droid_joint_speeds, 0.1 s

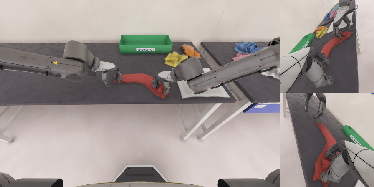R joints 101 64 -122 131 30 -33 85, 557 -117 27, 0 0 -100, 78 62 0, 57, tips 13 14 134, 25 88 135, 7 88 136, -12 88 131. L joints 92 73 -101 131 62 -34 45, 569 150 73, 0 0 -100, -67 74 0, 40, tips 14 -23 134, 25 -79 135, 6 -79 135, -11 -79 132. Torso joints 585. Base. Head 0 49. Camera 133 0 481, 66 0 -75, 0 -100 0

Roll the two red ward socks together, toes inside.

[-0.04, -0.01, 0.01, -0.01, -0.03, -0.01, 0.01, 0.45, 0.000, 0.000, 0.000, 0.000, 0.000, 0.000, 0.000, 0.000, 0.000, 0.000, 0.000, 0.000, 0.00, 0.00, 0.00, 0.00, 0.00, 0.00, 0.00, 0.61, 0.000, 0.000, 0.000, 0.000, 0.000, 0.000, 0.000, 0.000, 0.000, 0.000, 0.000, 0.000, 0.000, 0.000, 0.000, 0.00, 0.00, 0.00]
